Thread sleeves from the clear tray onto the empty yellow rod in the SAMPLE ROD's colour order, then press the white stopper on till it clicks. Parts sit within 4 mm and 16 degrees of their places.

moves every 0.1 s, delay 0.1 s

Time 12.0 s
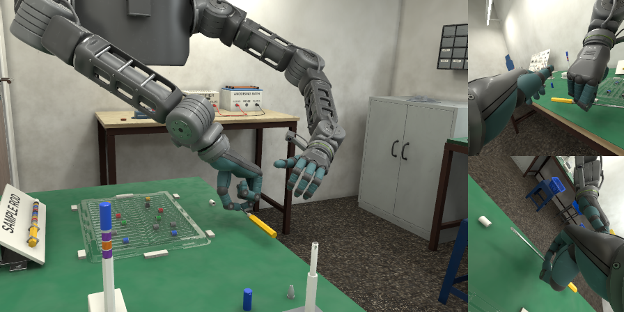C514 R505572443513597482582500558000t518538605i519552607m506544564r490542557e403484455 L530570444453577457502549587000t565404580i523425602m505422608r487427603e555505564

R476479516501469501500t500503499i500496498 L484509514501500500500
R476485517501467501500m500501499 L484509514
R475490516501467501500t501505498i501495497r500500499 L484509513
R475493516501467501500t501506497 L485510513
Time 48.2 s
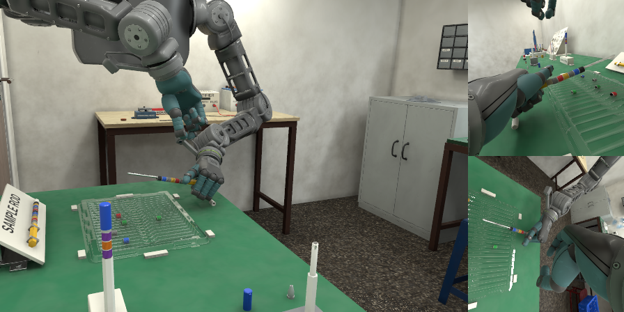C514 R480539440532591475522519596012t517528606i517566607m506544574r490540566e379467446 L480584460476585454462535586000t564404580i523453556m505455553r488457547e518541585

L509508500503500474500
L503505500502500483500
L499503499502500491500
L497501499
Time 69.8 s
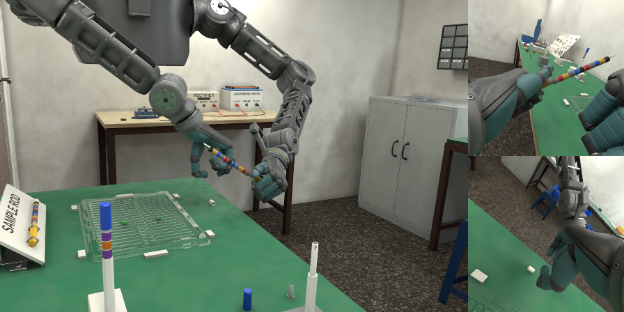C514 R491570470505600494589499546012t517528606i517566607m506544574r490540566e398469451 L509574451433560457456514589000t564404580i523453556m505455553r488457547e551514573

R501510500
hold
hold
hold
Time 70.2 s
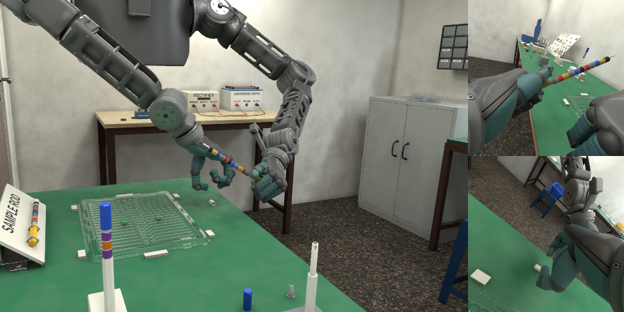C514 R491574471504600494589499545012t517528606i517566607m506544574r490540566e399470451 L508574451433560457456514589000t564404580i523453556m505455553r488457547e551514573

R500507500
R500515500500501500500
R500520501
R500518500500501500500
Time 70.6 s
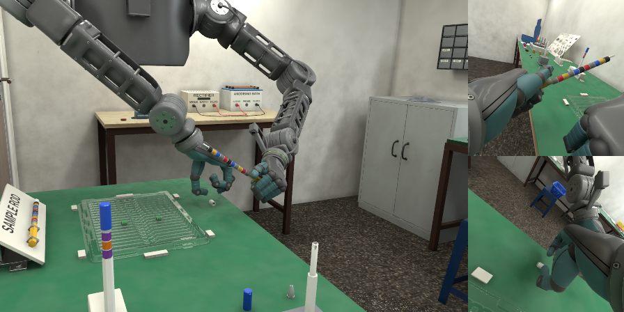C514 R491579471504600494590499544012t517528606i517566607m506544574r490540566e400473452 L508574451433560457456514589000t564404580i523453556m505455553r488457547e551514573

R500514500500501500500
R500509499
R500506500
R500504500
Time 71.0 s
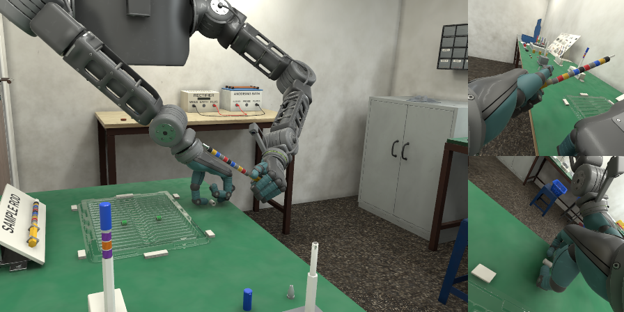C514 R491584471504600494590499543012t517528606i517566607m506544574r490540566e401477452 L508574451433560457456514589000t564404580i523453556m505455553r488457547e551514573

Ri500500501
hold
Rt500500501
hold
Rt500505500i500496501
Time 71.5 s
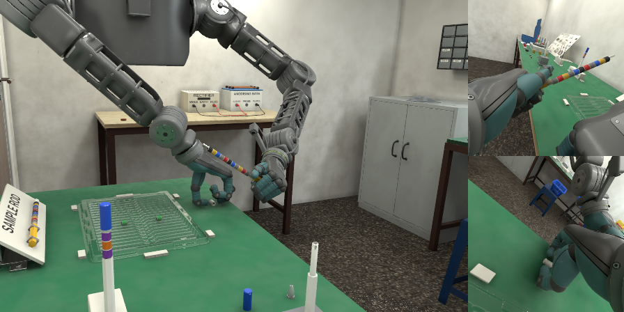C514 R491584471504600494590499543012t517528606i518565607m506544574r490540566e401477452 L508574451433560457456514589000t564404580i523453556m505455553r488457547e551514573

hold
Ri500496501
Rt500502500i500496501
Ri500496500
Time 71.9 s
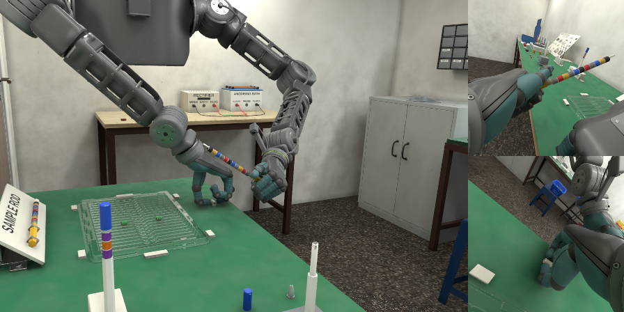C514 R491584471504600494590499543005t517533606i518561607m506544574r490540566e401477452 L508574451433560457456514589000t564404580i523453556m505455553r488457547e551514573

Rt500502500i500496500
Rt500503500i500496500
Rt500503500i500496501
Rt500499500i500501501
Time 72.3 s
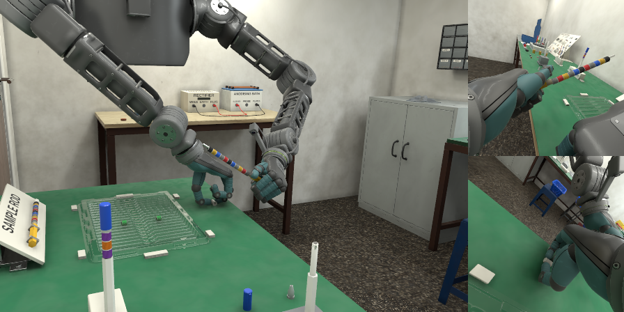C514 R491584471505600494590498543001t517535607i518558607m506544574r490540566e401477452 L508574451433560457456514589000t564404580i523453556m505455553r488457547e551514573

Rt500500499i500499500
Rt501503497i501497498m500500497r500500497
Rt501505497i501495497
Ri501496498m500500497r500500497
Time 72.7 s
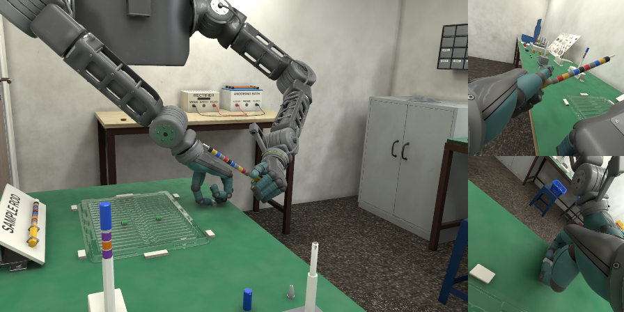C514 R491584471504600494590499543000t518535605i519557606m506544571r490541563e401477452 L508574451433560457456514589000t564404580i523453556m505455553r488457547e551514573

Rt500505499i500495499m500500497r500500497
R499500500m500500497
R498494500m500500497r500500497
R497484499499498502500t501505498i501495498m500500497r500501497 L500499500500501499500
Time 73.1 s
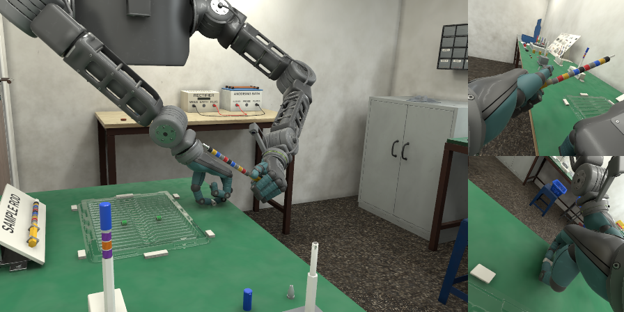C514 R491583471504600494590499543000t517536606i519557607m506544568r490541560e401476452 L508574451433560457456514589000t564404580i523453556m505455553r488457547e551514573

R494469499497493506500t501506498i501494497m500500497 L498498502500503498500
R489457499494487510500e489473495 L498497504501505497500
R483454498491480515500m500500497r500501498e486481495 L497496508501507495500
R478458497490476519500e491489497 L496495509501509494500
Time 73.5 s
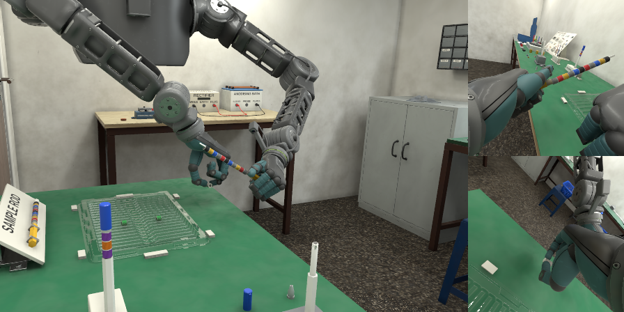C514 R486568470494599485581514558000t518536606i519557608m506544565r490542557e398466450 L507573453433564462462515592000t564404580i523453556m505455553r488457547e554509571

R476464498489473521500e501486501 L495495511502510494500
R476468498489472520500e510478505 L496494511502510494500
R476472497489472520500e514478507 L496495511501510493500
R475475498489472520500e512486506 L495495511501511493500
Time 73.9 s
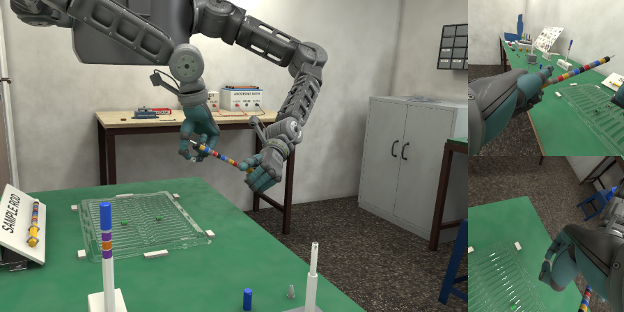C514 R475554468478590464546543578000t518536606i519557608m506544563r490542556e400459452 L505571457434570473477516596000t564404580i523453556m505455553r488457547e559498566

R475477498489471519500e511488506 L496494511502511493500
R477480497489471518500 L497493511502511493500
R480482497490472516500m500501500r500501499 L496494511502511494500
R484486498491475515500e509494505 L496495510501510494500
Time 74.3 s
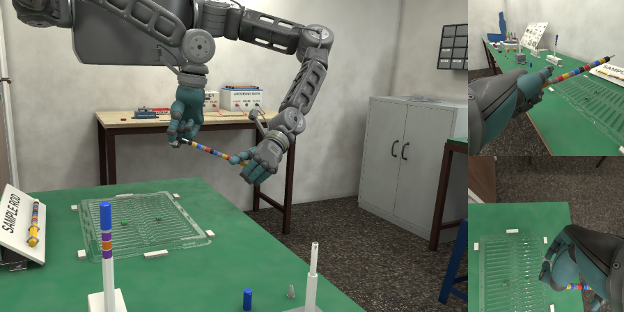C514 R466545466477577441501561579000t518536606i519557608m506544563r490543556e404452455 L504569462438577484493515599000t564404580i523453556m505455553r488457547e562484560

R492492498493482511500e508503503 L497497507501507495500
R499497499495488507500 L499498504501504497500
R502499499 L500499502501502499500
hold
